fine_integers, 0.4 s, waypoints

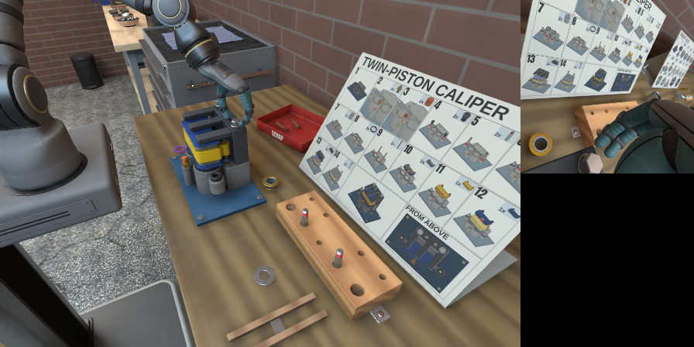R 436 -108 181, 0 1 -100, 51 -86 -1, 30, tips 13 18 104, 20 60 106, 5 60 105. Base. Camera 252 -620 457, 33 72 -62, 90 -44 -3
43610,-10827,18129,-30223,-8351,-20,2983,1299,1787,10446,1976,6029,10567,506,6032,10538,0,0,0

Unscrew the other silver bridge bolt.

43603,-10728,17681,-30075,8965,-44,2970,1276,1769,10481,1980,6152,10576,588,6065,10530,-3,5,1
